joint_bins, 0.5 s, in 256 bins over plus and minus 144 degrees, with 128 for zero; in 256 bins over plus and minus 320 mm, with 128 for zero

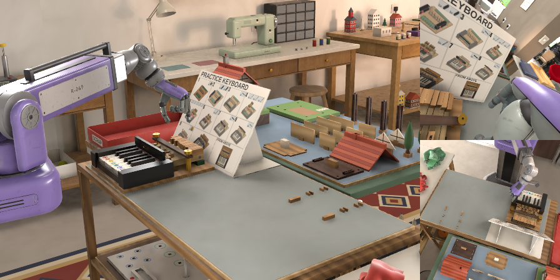R joints -33 94 38 -32 -75 62, 590 252 204, 0 0 -100, 91 -43 0, 28, tips 15 15 122, 15 80 123, 6 36 87, -9 32 78, -18 32 70. Torso joints 687. Base. Camera -86 -1384 714, 41 86 -31, 90 -44 -4

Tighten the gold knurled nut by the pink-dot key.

done
